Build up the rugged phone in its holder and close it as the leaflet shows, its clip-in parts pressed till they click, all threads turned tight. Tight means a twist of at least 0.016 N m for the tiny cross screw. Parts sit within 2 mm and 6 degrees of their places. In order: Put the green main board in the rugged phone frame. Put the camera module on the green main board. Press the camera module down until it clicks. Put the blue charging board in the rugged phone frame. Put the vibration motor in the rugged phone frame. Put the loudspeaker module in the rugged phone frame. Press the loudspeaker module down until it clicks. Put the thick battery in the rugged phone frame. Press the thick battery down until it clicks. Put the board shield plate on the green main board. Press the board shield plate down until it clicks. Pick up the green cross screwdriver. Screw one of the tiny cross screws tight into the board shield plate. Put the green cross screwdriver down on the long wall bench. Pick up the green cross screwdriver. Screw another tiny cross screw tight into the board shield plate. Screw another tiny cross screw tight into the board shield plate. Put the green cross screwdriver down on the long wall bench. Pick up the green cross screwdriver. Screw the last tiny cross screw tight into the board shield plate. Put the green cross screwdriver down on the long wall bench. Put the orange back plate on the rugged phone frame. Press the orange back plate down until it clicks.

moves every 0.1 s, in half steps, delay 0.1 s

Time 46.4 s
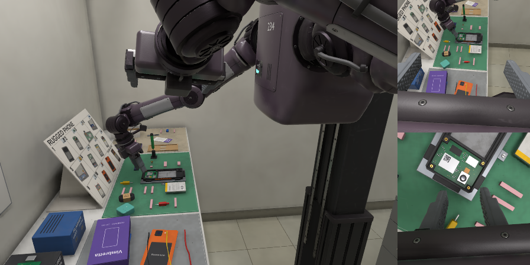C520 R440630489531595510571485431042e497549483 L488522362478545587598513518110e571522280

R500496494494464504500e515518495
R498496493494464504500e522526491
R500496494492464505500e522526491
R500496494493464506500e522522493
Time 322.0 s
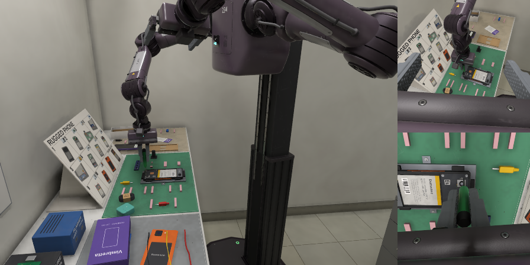C520 R445620488500600500402500480014e446508548 L481506428457545578590513542110e581506369

R501504503
R501504503
R501504503
hold
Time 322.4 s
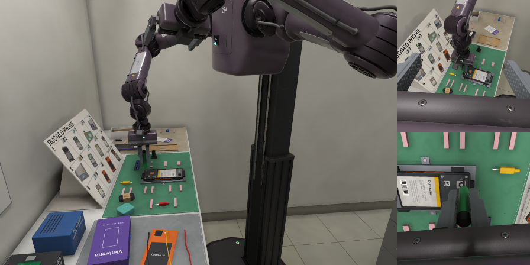C520 R445621487500600500402500480014e446508548 L481506428457545578590513542110e581506369

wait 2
R504500501
hold
R506498502
R505498504
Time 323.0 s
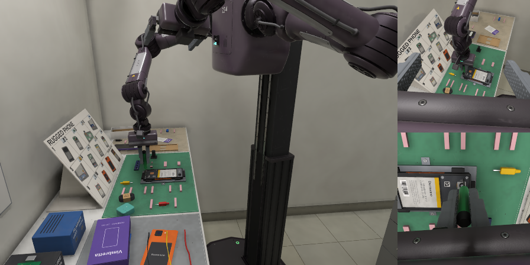C520 R445621487500600500402500480014e446509548 L481506428457545578590513542110e581506369

R504498506
R507500505
R507500505
R507498505
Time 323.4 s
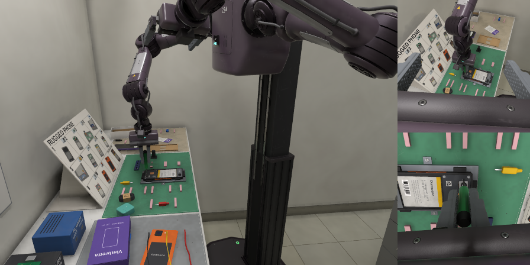C520 R446621488500600500402500480014e446509549 L481506428457545578590513542110e581506369

R507498505
R505500504
R502500505
hold
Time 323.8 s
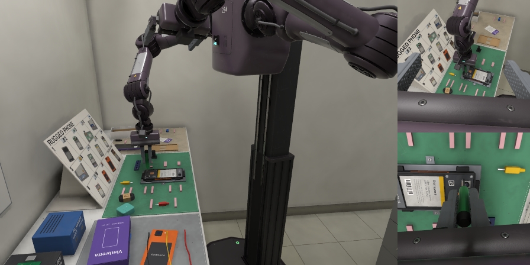C520 R447621488500600500402500480014e446509549 L481506428457545578590513542110e581506369

hold
hold
hold
hold
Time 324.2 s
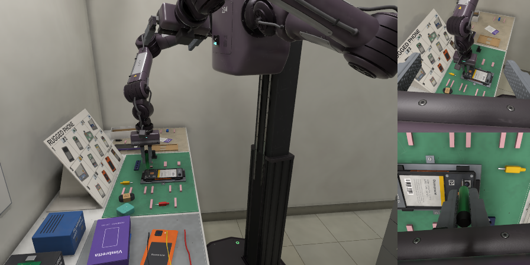C520 R447621488500600500402500480014e446509549 L481506428457545578590513542110e581506369

R504498501
R506498502
R507498505
R506500507
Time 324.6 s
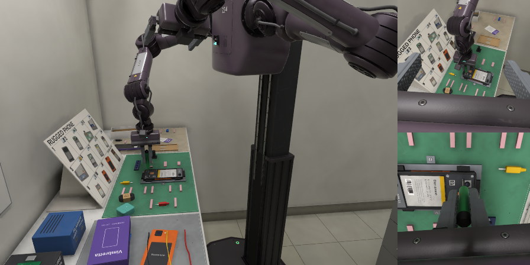C520 R448621488500600500402500480014e446509549 L481506428457545578590513542110e581506369

R506500507
R507498505
R507498505
R506500507
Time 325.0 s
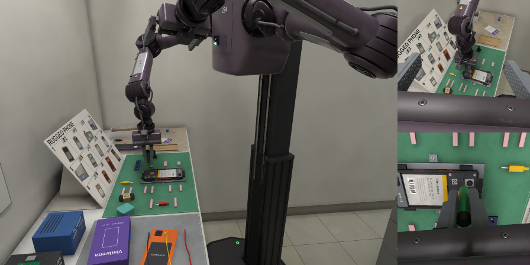C520 R449621489500600500402500480014e446509550 L481506428457545578590513542110e581506369

hold
hold
hold
R502498501
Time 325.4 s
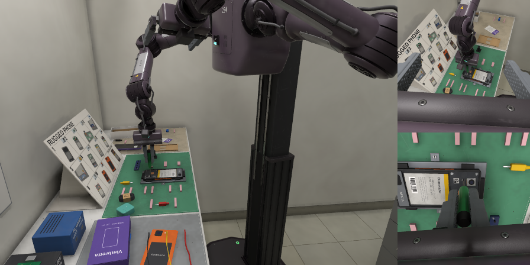C520 R449621490500600500402500480014e446509550 L481506428457545578590513542110e581506369

hold
hold
R501496503
hold
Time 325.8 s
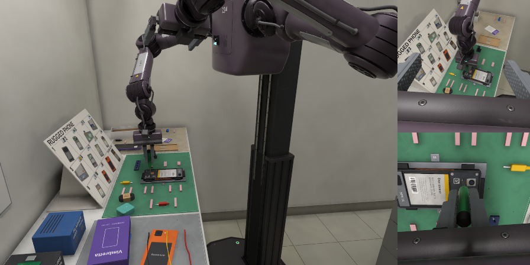C520 R449621489500600500402500480014e446509550 L481506428457545578590513542110e581506369

R501494503
R501492503
R501490503
R501492503
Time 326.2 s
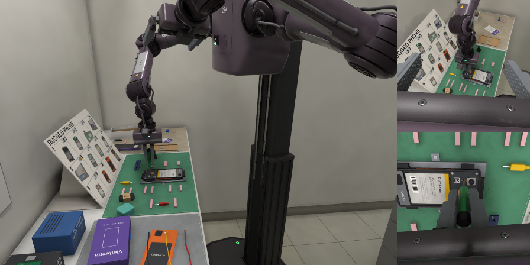C520 R449620489500600500402500480014e446508551 L481506428457545578590513542110e581506369

hold
hold
R501480503 L510520502504496495500
R503464499500498500500 L519544501509490488494
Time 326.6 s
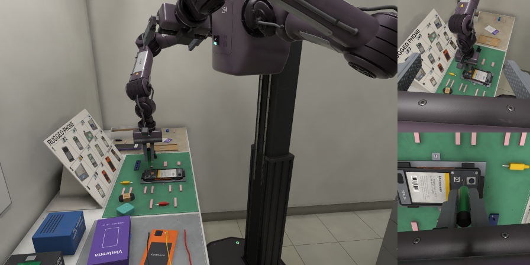C520 R449619490500600500402500480014e446507551 L481506428457545578590512542110e582508370

R510462491500492500500 L526564499513486481500
R519468484500488500500 L529582498515484478474
R521478478500484500500 L525596501516482474500
R524490475500482500500 L519600507518482475468e539520538
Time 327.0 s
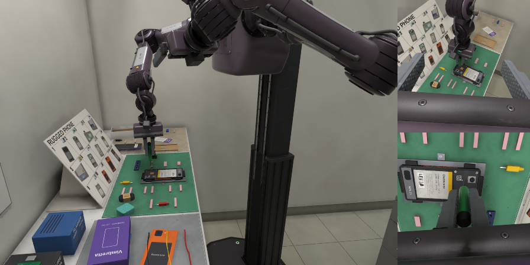C520 R452611486500600500404500473014e445504549 L486523427455543578585494552087e590518380

R523494472500482500500 L513602511518482475500
R522494474500482500500 L508604512516482474471
R522494474500482500500 L506604513516482474500
R522494474500482500500 L505602515518482475474
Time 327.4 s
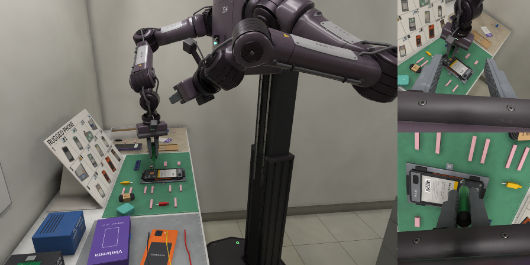C520 R457610480500600500409500460014e444504542 L488546429452541578574470561042e596521386

R522494474498480499500 L502602518518482475500
R522494476498480499500 L499600519518482475488
R521494478500484500500 L496598522520482475500
R518494481500488500500 L495594526520482475500
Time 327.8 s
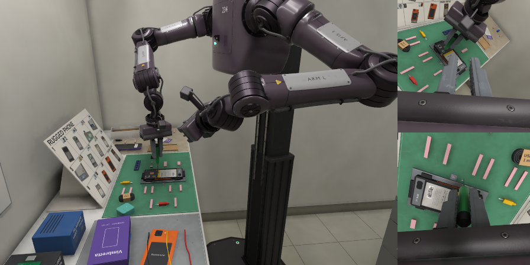C520 R461609474500600500415500447014e445504536 L488569432450538577557447563015e596526389

R511496489500492500500 L494592528520482475500
L491588531520484475500e476550530
L489586534520484475500e472554534
L485582539520484475500e471550536
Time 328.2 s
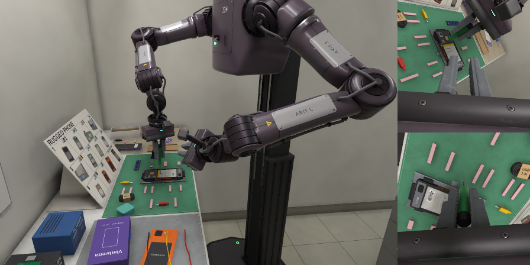C520 R463608471500600500418500443014e445504534 L486590438447535577537428559015e591536395

L483578545520484475500e468548539
L479572550520484475500e465548542
L474566559520486475500e461548547
L471562566520486475500
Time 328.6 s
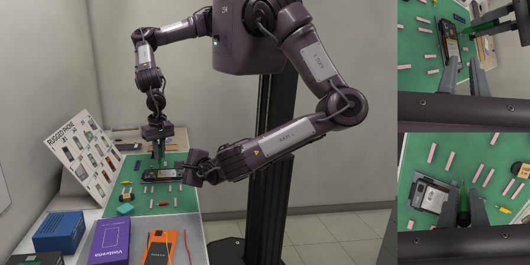C520 R463609472500600500418500443014e445504534 L481608449444533576515414548015e583547405

L469556565518488481500
L466550562511492487500
L467542554505496493500
L471534544
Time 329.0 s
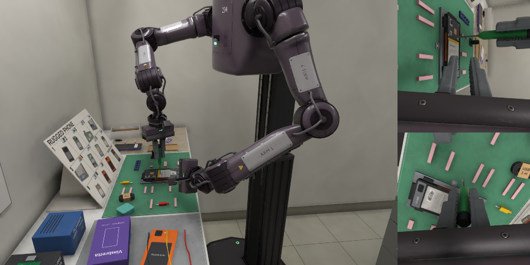C520 R463608472500600500418500443014e445504534 L474620463443531576500408538015e573555414

L474522535
L478514530
L484510526
L485508522
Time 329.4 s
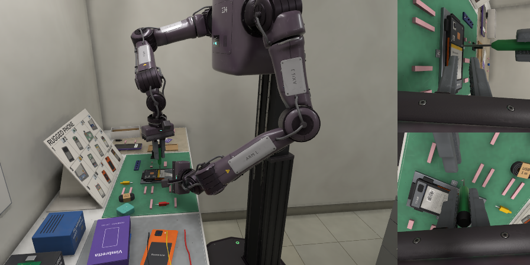C520 R463609472500600500418500443014e445504534 L468625471443531576500407538015e567557418

L491504514
hold
hold
hold
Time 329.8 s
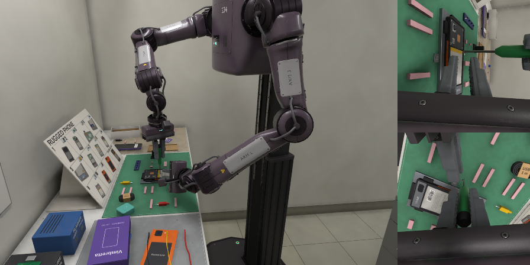C520 R463609472500600500418500443014e445504534 L466626473443531576500408538015e565558418

hold
hold
R500498500 L504498501
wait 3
L498500506
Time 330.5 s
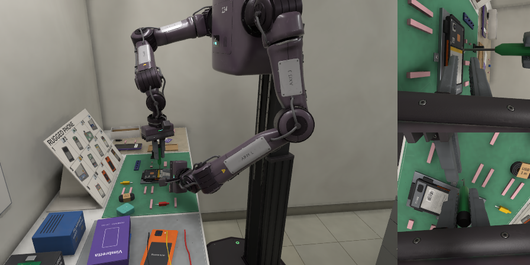C520 R463608471500600500418500443014e445504534 L467626473443531576500408538015e566558418

L497502507
L495502509
L495502509
L495502507
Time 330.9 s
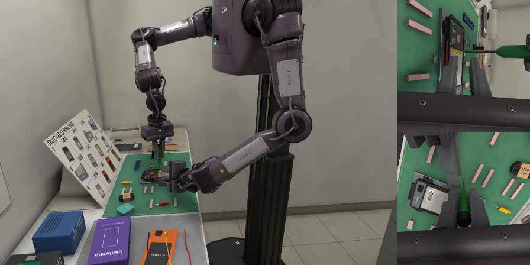C520 R463608471500600500418500443014e445504534 L465627474443531576500408538015e564558419

L497500507
L497500507
hold
hold
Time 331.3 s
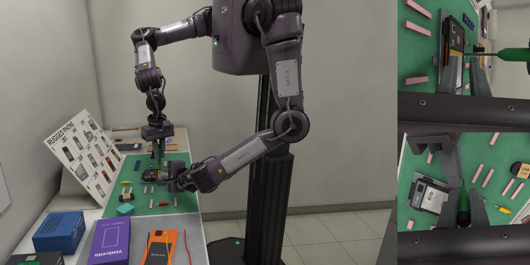C520 R463608471500600500418500443014e445504534 L464627475443531576500408538015e563558420

hold
hold
L499498502
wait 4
L500500500
hold
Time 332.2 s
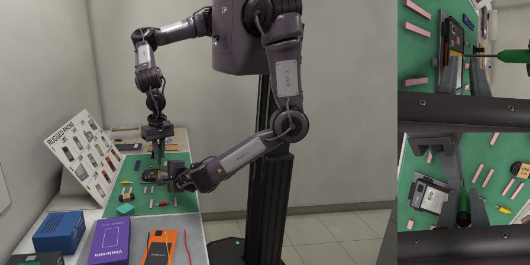C520 R463608471500600500418500443014e445504534 L464627475443531576500408538015e563558420

hold
L502498501
hold
hold
hold
L502500501500500500497
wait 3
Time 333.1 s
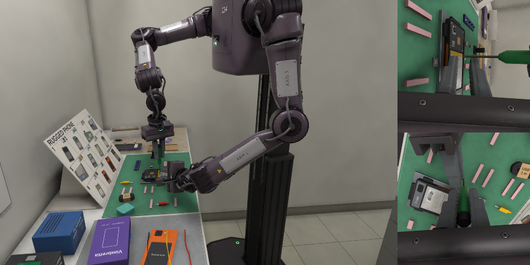C520 R463608471500600500418500443014e445504534 L464627475443531576500408538015e563558420

L501498503500500500497
hold
L502498501500500500497
hold
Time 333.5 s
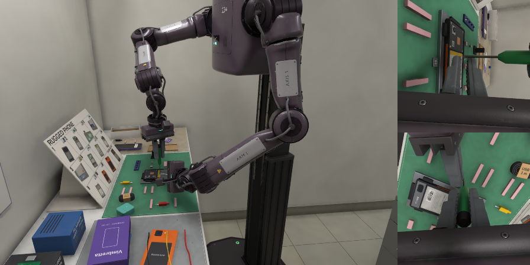C520 R463608471500600500418500443014e445504534 L464627475443531576500408538001e563558420

hold
R503498503
hold
hold
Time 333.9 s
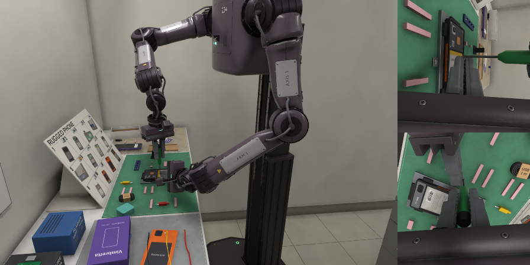C520 R463608471500600500418500443014e445504534 L464627475443531576500408538001e563558420

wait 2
R500498500
R497498497
R496494494
R495490492
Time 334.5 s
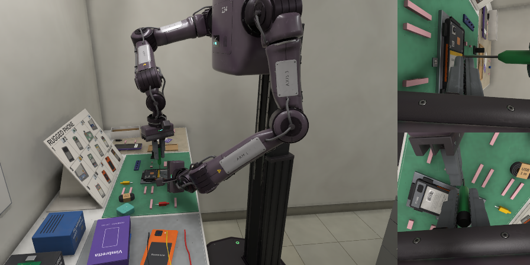C520 R462608471500600500418500443014e445504533 L464627475443531576500408538001e563558419

R496484492500508500500
R498476495500518500500 L501498503499500502500
R500466500499520502500 L501496503491502512500
R501462503499520502500 L502492501485506522500e501498498
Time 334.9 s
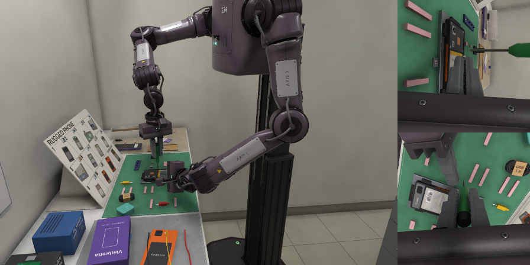C520 R461604469500600500413500450014e444502534 L464627475442531576502408539001e563558419

R504462506500520500500 L502492501481510527500e498498495
R509464510500520500500 L500492500481510529500
R510468512500520500500 L500492500482510530500
R510474514500518500500e494476511 L501492498483508528500
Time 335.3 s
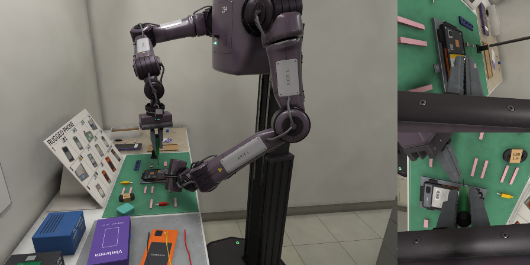C520 R462596471499600500407499464014e444499536 L464625475441529575523417551001e563557417

R507484509500512500500 L501492498481508527500
R505494504 L502490501481510527500
L500490500481510527500
L500492500483508528500
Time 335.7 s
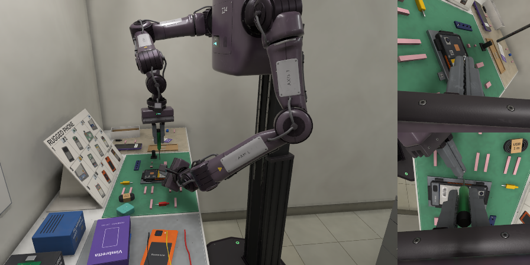C520 R463593472500600500404499471014e443497537 L464624474441528576543432559001e564557414

L500494500483508528500
L500498500481510527500
L498500499481510529500
L500502500483508528500e482492478
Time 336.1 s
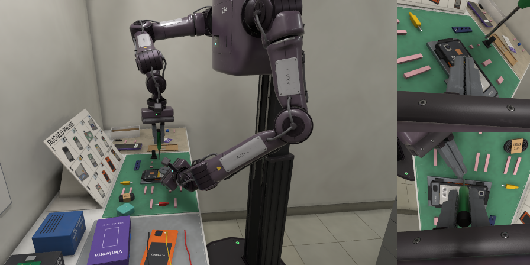C520 R463593472500600500404500471014e443497537 L463623474440525576561452563001e562556411

L500500500483508528500
L499500497481510527500e478490473
L499500497481510527500e477490470
L500498500483508528500e478490475
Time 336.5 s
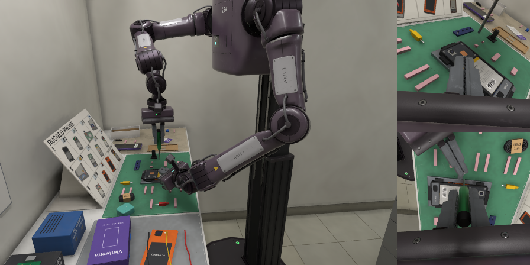C520 R463593472500600500404500471014e443497537 L462623474441523577573475564001e558554405

L500500500483508528500
L500500500482508525500e477490481
L499498502489506517500
L502498501
